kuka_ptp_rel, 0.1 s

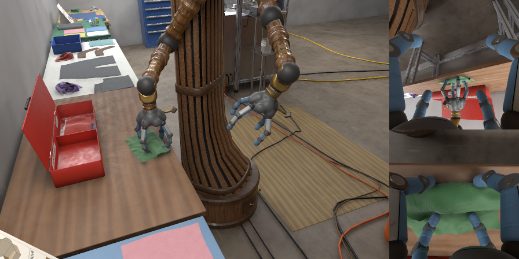R joints 12 -41 59 107 35 -85 19, -61 -601 869, 1 1 -100, 6 -100 -1, 104, tips 0 -62 179, 63 -1 179, 0 62 179, -59 1 178. L joints -52 56 -37 26 61 -82 -147, 331 -480 983, -50 -14 -86, 78 -51 -37, 160, tips 0 89 179, 90 0 179, 0 -90 179, -90 0 179. Torso joints 601. Base. Camera 654 -1505 1599, -42 75 -51, 88 47 -3

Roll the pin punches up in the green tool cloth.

R: PTP_REL {A1 -0.35, A2 0.34, A3 0.56, A4 -0.34, A5 -0.22, A6 -0.51, A7 0.77}
R: GRIP(104.8)
R: SET_index({index_x -0.9, index_y 0.5, index_z -1.2})
L: PTP_REL {A1 -0.03, A2 0.03, A3 0.01, A4 -0.09, A5 0.01, A6 0.02, A7 -0.04}
L: GRIP(159.5)
